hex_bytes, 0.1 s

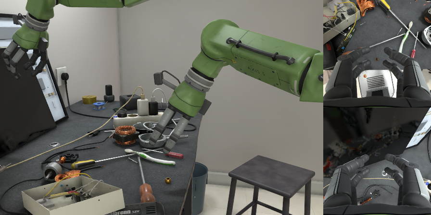R -415 106 894, -47 84 27, 50 0 86, 36, tips 18 -26 146, 18 26 147, -18 26 147, -18 -26 147. L 2 243 655, -47 88 12, 25 0 97, 30, tips 18 23 147, 18 -23 147, -18 -23 147, -18 23 147. Camera 350, 0 24 97, 100 1 0

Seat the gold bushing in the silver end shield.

7F3801805800800800B6B8008008008008008008008008008008008007F37FC80E800800800C3E800800800800800800800800800800800800
